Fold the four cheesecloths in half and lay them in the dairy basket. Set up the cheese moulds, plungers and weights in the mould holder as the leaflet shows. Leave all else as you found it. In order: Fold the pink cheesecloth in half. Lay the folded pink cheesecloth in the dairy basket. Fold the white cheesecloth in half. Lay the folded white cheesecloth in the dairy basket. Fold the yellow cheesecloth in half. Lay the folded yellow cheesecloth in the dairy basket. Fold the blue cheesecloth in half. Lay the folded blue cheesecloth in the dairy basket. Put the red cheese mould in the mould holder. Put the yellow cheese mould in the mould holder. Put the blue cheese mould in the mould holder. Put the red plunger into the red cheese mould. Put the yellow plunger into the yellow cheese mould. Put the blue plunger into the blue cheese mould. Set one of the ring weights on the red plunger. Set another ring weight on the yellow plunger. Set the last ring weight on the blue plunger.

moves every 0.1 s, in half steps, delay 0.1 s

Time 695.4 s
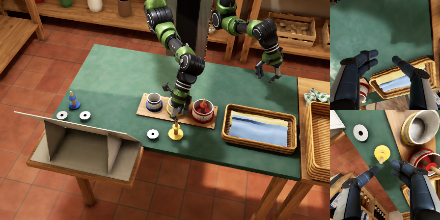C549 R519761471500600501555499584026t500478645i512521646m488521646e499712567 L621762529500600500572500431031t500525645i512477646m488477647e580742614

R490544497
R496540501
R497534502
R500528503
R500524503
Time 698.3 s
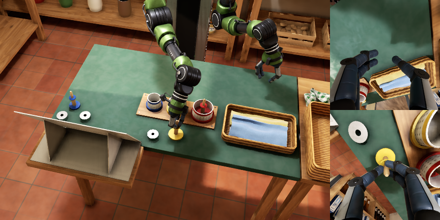C549 R517773469500600500555500584001t500490645i512508647m488507646e498711566 L621762529500600500572500431031t500525645i512477646m488477647e580742614

R498472504
R498466504
R498460504
R499456506
R500452507
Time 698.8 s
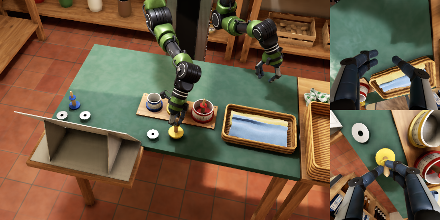C549 R517768469500600500555500584001t500490645i512508647m488507646e498712566 L621762529500600500572500431031t500525645i512477646m488477647e580742614

R501448512
R501448522
R500450533501498502500
R499454546
R500456553500496500500
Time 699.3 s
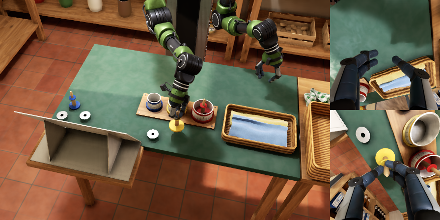C549 R518759472500600500555500584001t500490645i512508647m488507646e498713568 L621762529500600500572500431031t500525645i512477646m488477647e580742614

R500464560500496500500
R501470562i500496499
R500480563t500504499
R501486562500496500500m500497499
R500492560t500503499m500498499
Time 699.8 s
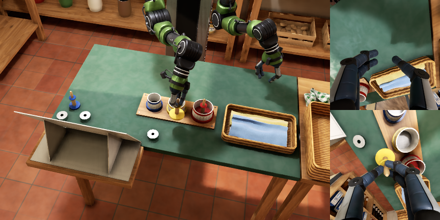C549 R518752483500600500553500585001t500490645i512508647m488507646e497720575 L621762529500600500572500431031t500525645i512477646m488477647e580742614

R501496557i500497499
R499500556503498500500
R499500551
R499500548
R500502543500498500500
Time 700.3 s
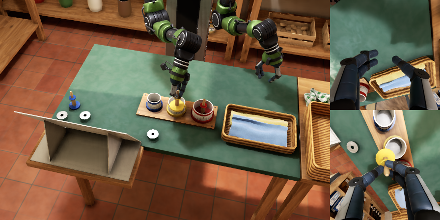C549 R518752493500600500551500586001t500490645i512508647m488507646e496726583 L621762529500600500572500431031t500525645i512477646m488477647e580742614

R500504540
R499506536
R500508530
R499512526
R500514520
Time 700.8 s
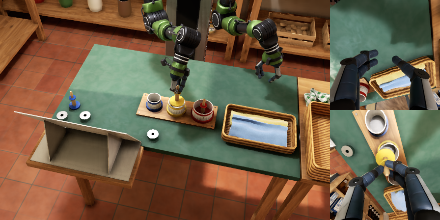C549 R518753501500600500550500586001t500490645i512508647m488507646e495730589 L621762529500600500572500431031t500525645i512477646m488477647e580742614

R499514516
hold
hold
R498500504
hold
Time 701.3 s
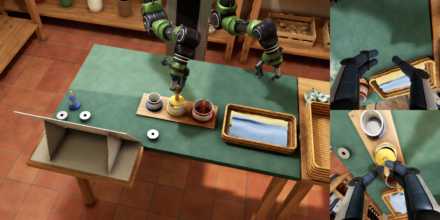C549 R518755503500600500550500586001t500490645i512508647m488507646e494731591 L621762529500600500572500431031t500525645i512477646m488477647e580742614

hold
R500500503
R501502504
R501506504
R499508506
R498510504
R498510504
R498512504
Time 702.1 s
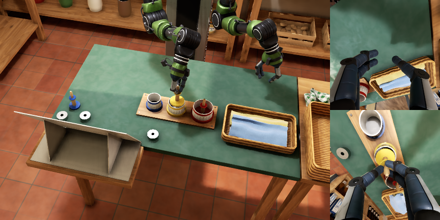C549 R519756503500600500550500586001t500490645i512508647m488507646e494731592 L621762529500600500572500431031t500525645i512477646m488477647e580742614

R498514504
R500518503
R500520503
R498520501
R498520501
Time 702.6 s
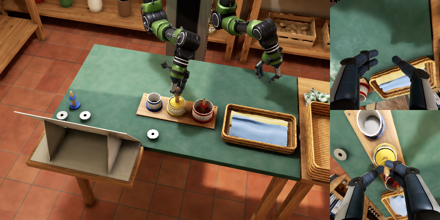C549 R519760504500600500550500586001t500490645i512508647m488507646e493732593 L621762529500600500572500431031t500525645i512477646m488477647e580742614

R497520502
R498522504
R498522504
R500522503
R500522503
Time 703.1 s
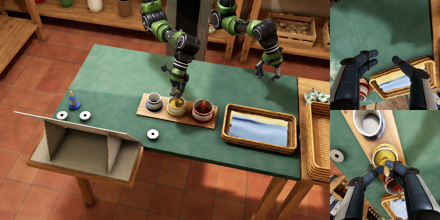C549 R519764504500600500550500586001t500490645i512508647m488507646e493733594 L621762529500600500572500431031t500525645i512477646m488477647e580742614

R498522501
R498520501
R498516501
R498510504
hold
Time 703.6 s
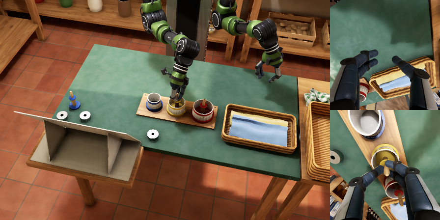C549 R519769504500600500550500586001t500490645i512508647m488507646e492733595 L621762529500600500572500431031t500525645i512477646m488477647e580742614

hold
hold
R498500501
Rt500499499i500501499m500502500
Rt500493500i500507499m500509500
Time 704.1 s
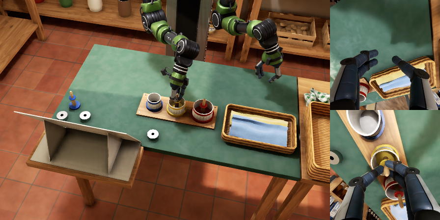C549 R519769504500600500550500586001t500490645i512508647m488507646e492733595 L621762529500600500572500431031t500525645i512477646m488477647e580742614

Rt500489500i500512499m500513500
Ri500512500m500512500
Rt500494500i500507500
hold
Ri500501500
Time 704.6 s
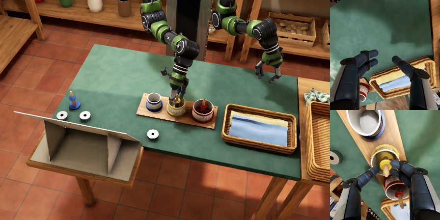C549 R519770504500600500550500586025t500478645i512521646m488521646e492733595 L621762529500600500572500431031t500525645i512477646m488477647e580742614

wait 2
R500488503
R500478503
R500464503
R497456502
R492450503500502500500
R485448504
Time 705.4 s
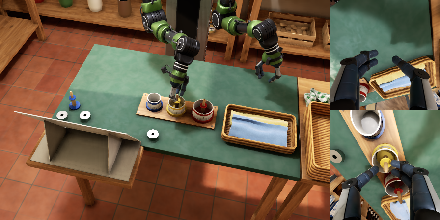C549 R519765504500600500550500586026t500478645i512521646m488521646e493733595 L621762529500600500572500431031t500525645i512477646m488477647e580742614

R468454504500506500500
R449464506500508500500
R432474506500512500500
R419480509500514500500
R410486510500516500500
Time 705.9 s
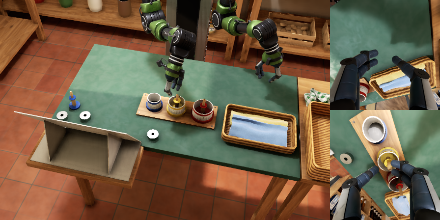C549 R514758504500600500553500585026t500478645i512521646m488521646e491733594 L621762529500600500572500431031t500525645i512477646m488477647e580742614

R403490511500518500500
R396494511500520500500
R388496512500520500500
R381500512501520502500
R376500511501522502500
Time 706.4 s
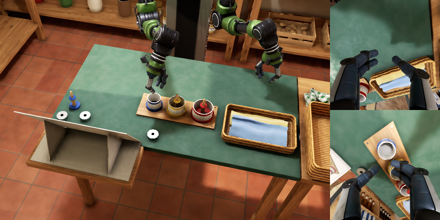C549 R494755506500600500563500577026t500478645i512521646m488521646e485734596 L621762529500600500572500431031t500525645i512477646m488477647e580742614

R373500511501522502500
R371500512500522500500
R370500513498522501500
R370500513498522501500
R370500513500522503500
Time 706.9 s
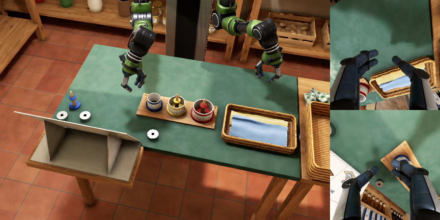C549 R469756507501600500574499567026t500478645i512521646m488521646e477736598 L621762529500600500572500431031t500525645i512477646m488477647e580742614

R370500510501522502500
R372500509500520500500
R374502510500520500500
R377502510498520501500
R381502512500518503500
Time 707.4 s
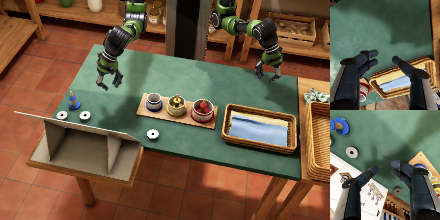C549 R444756509501600500583499556026t500478645i512521646m488521646e470735597 L621762529500600500572500431031t500525645i512477646m488477647e580742614

R387502510500518503500
R393502508498516501500
R399506506500514500500
R404508505500512500500
R411510505500512500500
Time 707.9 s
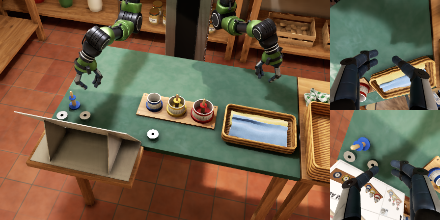C549 R422757510500600500589500546026t500478645i512521646m488521646e463733594 L621762529500600500572500431031t500525645i512477646m488477647e580742614

R416514505498512501500
R425518504498510501500
R432522503500510503500
R444530502
R458536501
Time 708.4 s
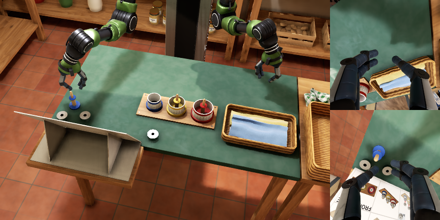C549 R406760511500600500592500539026t500478645i512521646m488521646e457731592 L620762529500600500572500431031t500525645i512477646m488477647e580742614

R474540502500502500500
R486542501
R494540502
R498538501
R501530502
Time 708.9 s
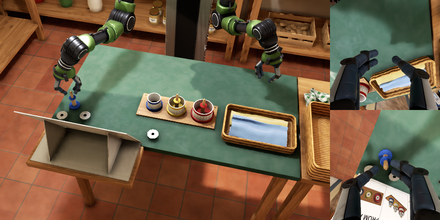C549 R400768511500600501593499537026t500478645i512521646m488521646e455731592 L620762529500600500572500431031t500525645i512477646m488477647e580742614

R501524502
R501516502
hold
hold
hold
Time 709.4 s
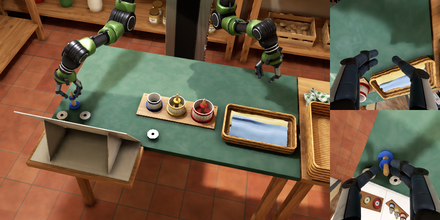C549 R400773510500600500593500537026t500478645i512521646m488521646e455731593 L620762529500600500572500431031t500525645i512477646m488477647e580742614

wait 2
R500498503
Rt500504500i500496500m500496500
hold
Rt500504500m500496500
Rt500504500i500496500m500496500
Rt500504500i500496500m500496500
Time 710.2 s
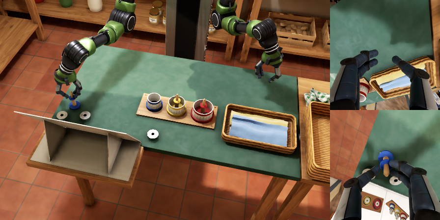C549 R400773511500600500593500537019t500482645i512518646m488518646e455731593 L620762529500600500572500431031t500525645i512477646m488477647e580742614

Rt500504500i500496500m500496500
Rt500504500i500496500m500496500
Rt500504500i500496500m500496500
Rt500504500i500496500m500496500
Rt500504500i500496500m500496500
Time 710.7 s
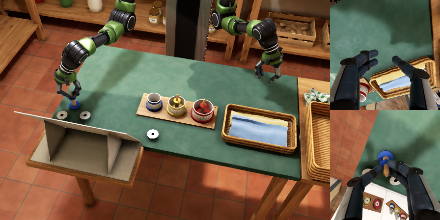C549 R400773511500600500593500537008t500488645i512512646m488512646e455731593 L620762529500600500572500431031t500525645i512477646m488477647e580742614

Rt500505500i500496500m500496500
Rt500499500i500495500m500495500
Ri500495500m500495500
Rt500503499i500499499m500498499
Rt500508498i500498498m500498498
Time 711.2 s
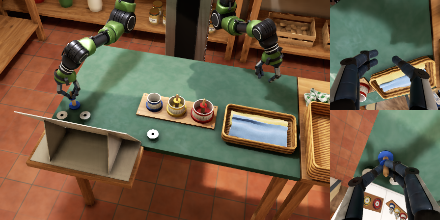C549 R400773511500600500593500537002t500488646i512507647m488507647e455731593 L620762529500600500572500431031t500525645i512477646m488477647e580742614

Rm500498498
hold
hold
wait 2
R504500502
hold
